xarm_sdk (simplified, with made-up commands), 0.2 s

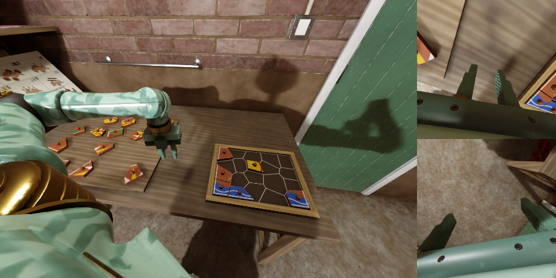R 402 -364 1000, 1 1 -100, 42 91 1, 110. L 359 372 899, 1 -2 -100, 65 -76 2, 31. Base. Head 37 42. Camera 173 51 1287, 59 45 -67, 60 -80 0
right.set_servo_cartesian([401.9, -363.9, 999.8, 179.5, 0.2, 155.3])
right.set_gripper_position(850)
left.set_servo_cartesian([359.1, 372.0, 899.2, 179.0, 0.2, 40.6])
left.set_gripper_position(243)
base.move(0.0, 0.0, 0.0)
head.move(36.9, 41.9)

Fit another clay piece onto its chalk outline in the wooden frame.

right.set_servo_cartesian([402.0, -364.0, 999.7, 179.5, 0.2, 155.3])
left.set_servo_cartesian([330.5, 417.4, 898.2, 179.5, 0.5, 47.2])
base.move(-0.1, 0.1, 0.0)
